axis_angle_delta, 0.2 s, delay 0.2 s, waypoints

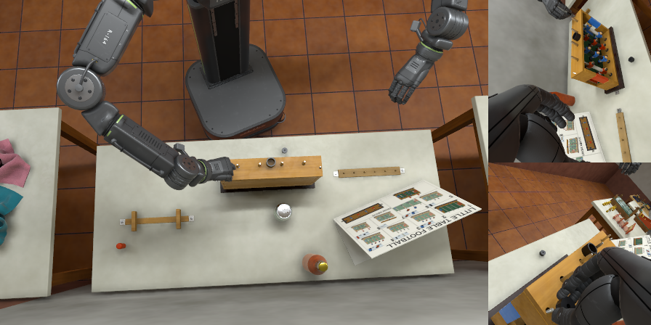R 486 -233 886, 0 0 -100, 10 100 -1, 11, tips 13 25 104, 18 46 105, 3 51 105, -11 42 102, -23 44 92. L 501 321 991, 33 9 -94, -26 97 0, 50, tips 13 -8 105, 18 -71 105, 3 -71 105, -11 -71 102, -23 -73 92. Base. Camera 707 -250 1946, -20 8 -98, 40 92 0

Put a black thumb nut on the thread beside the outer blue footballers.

right position: -0.6 -0.1 -0.7; rotation: 0.89 0.45 0.00 2.8; gripper: 0.0; thumb: 0.1 1.1 -0.3; index: -0.1 -0.6 -0.2; middle: 0.1 -0.7 -0.3; ring: 0.0 0.0 0.0; little: 0.0 0.1 0.0
left position: 0.0 0.0 0.0; rotation: 0.32 0.50 -0.81 0.3; gripper: 5.1; thumb: 0.0 0.1 0.0; index: 0.0 0.0 0.0; middle: 0.1 0.0 0.0; little: 0.0 0.0 0.0
base: -0.1 0.0 0.0
